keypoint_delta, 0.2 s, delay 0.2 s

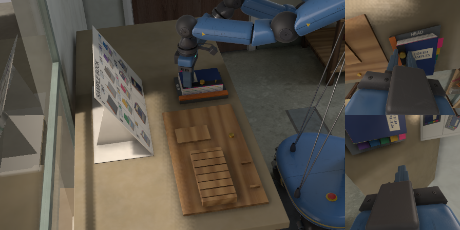R 46 1000 1604, -63 76 -15, -76 -64 -11, 0. L 10 1034 1419, 0 100 0, 27 0 96, 25. Base. Camera 1109, -3 64 77, 100 5 0

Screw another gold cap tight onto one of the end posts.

L499501500462499492541499509 B500500500
